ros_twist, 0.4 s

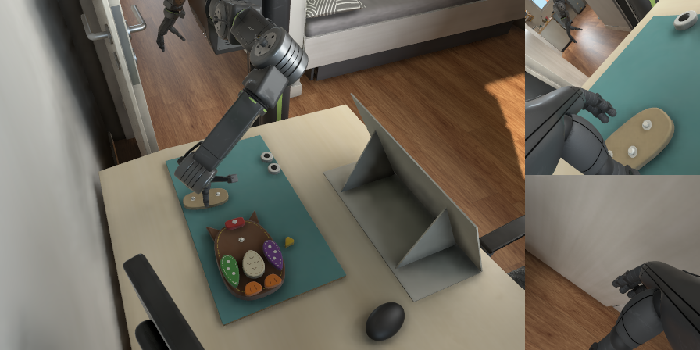R 161 -427 688, -28 2 -96, 96 -1 -28, 81, tips 13 -10 103, 18 89 104, 3 90 105, -11 90 102, -24 88 86. L 271 512 789, 0 0 -100, 14 99 0, 65, tips 12 0 104, 20 -78 105, 5 -78 105, -8 -34 56, -18 -33 50. Base. Camera 371 1176 1571, -25 -63 -74, -93 36 0

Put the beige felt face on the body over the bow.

right_twist: {linear: {x: 0.000, y: 0.000, z: 0.000}, angular: {x: 0.00, y: 0.00, z: 0.00}}
right_gripper: {position: 0.081}
right_thumb: {thumb_x: 0.000, thumb_y: 0.000, thumb_z: 0.000}
right_index: {index_x: 0.000, index_y: 0.000, index_z: 0.000}
right_middle: {middle_x: 0.000, middle_y: 0.000, middle_z: 0.000}
right_ring: {ring_x: 0.000, ring_y: 0.000, ring_z: 0.000}
right_little: {little_x: 0.000, little_y: 0.000, little_z: 0.000}
left_twist: {linear: {x: -0.011, y: 0.002, z: 0.010}, angular: {x: 0.00, y: 0.00, z: 0.70}}
left_gripper: {position: 0.081}
left_thumb: {thumb_x: 0.000, thumb_y: 0.023, thumb_z: -0.001}
left_index: {index_x: 0.000, index_y: -0.020, index_z: -0.001}
left_middle: {middle_x: 0.000, middle_y: -0.021, middle_z: 0.000}
left_ring: {ring_x: 0.000, ring_y: 0.000, ring_z: 0.000}
left_little: {little_x: 0.000, little_y: 0.000, little_z: 0.000}
cmd_vel: {linear: {x: 0.000, y: 0.000}, angular: {z: 0.000}}
